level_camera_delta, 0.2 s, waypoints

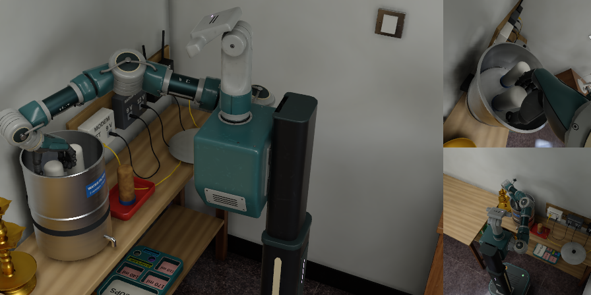R -440 1053 1430, 1 100 0, 55 -1 84, 63, tips 13 5 124, 21 83 125, 4 83 125, -12 83 121, -28 85 109. Base. Camera 1331, 1 56 83, 100 -1 0

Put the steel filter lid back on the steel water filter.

R500500501500500500494t501505500i500499500m500500500r500500500l500500500 B500500499
